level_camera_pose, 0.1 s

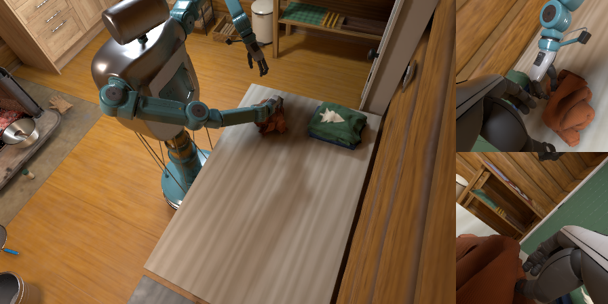R 106 1141 990, 22 93 28, 57 -36 74, 16, tips 15 32 125, 21 60 126, 4 64 125. L 24 1000 1121, 0 100 0, -63 0 77, 60, tips 15 -9 124, 21 -84 125, 4 -85 125. Base. Camera 1223, -9 83 55, 99 11 0
R527785498522593528557464574016t500500500i500500500m500500500 L506750530500600500437500577060t500500500i500500500m500500500 B500500500

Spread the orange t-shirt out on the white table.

R526786497522593528557464574006t500505500i500493500m500496501
